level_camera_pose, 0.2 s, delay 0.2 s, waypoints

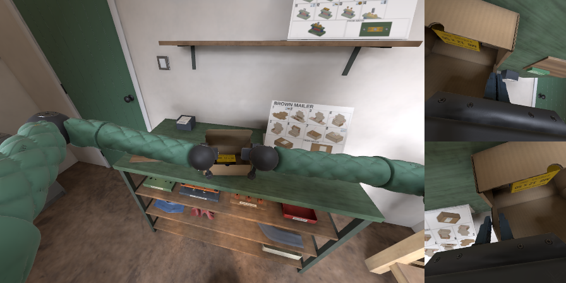R 178 436 523, 3 56 83, -100 -2 5, 18. L -32 435 526, 0 56 83, -100 2 -1, 2. Base. Head 3 35. Camera 562, 0 58 81, 100 0 0
R544609381503556583400498505018 L492609382500556583400502499002 B500500500 E500500

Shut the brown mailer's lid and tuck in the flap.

R544607378503556583400498505026 L492609382500556583400502499000 E499500
